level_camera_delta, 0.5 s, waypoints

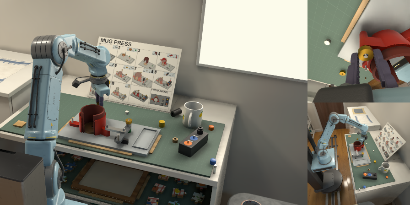R -192 786 1509, 0 100 0, 48 0 -88, 25. Base. Camera 1762, 2 46 89, 100 -5 0

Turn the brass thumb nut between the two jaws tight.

R493500497500443500510
